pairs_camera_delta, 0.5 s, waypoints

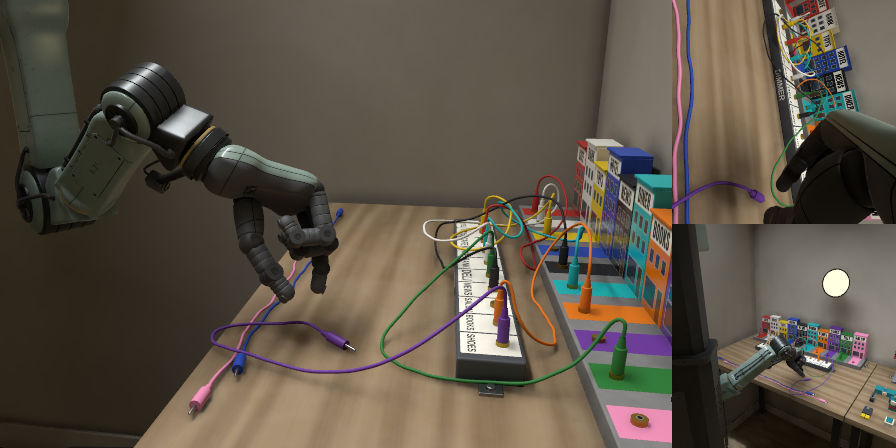R -39 66 704, 29 93 -20, 89 -19 42, 9, tips 19 36 148, 21 76 150, 8 52 90, -13 48 79. Base. Camera 330, -1 -96 -28

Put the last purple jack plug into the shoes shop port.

position x=+21 y=+11 z=+0 rotation rx=-18.3 ry=-4.8 rz=-14.6 grip=+1 thumb thumb_x=+0 thumb_y=+0 thumb_z=+0 index index_x=+0 index_y=+0 index_z=+0 middle middle_x=+0 middle_y=+0 middle_z=+0 ring ring_x=+0 ring_y=-1 ring_z=+0 | base forward=+0 left=+0 turn_left=+0.0
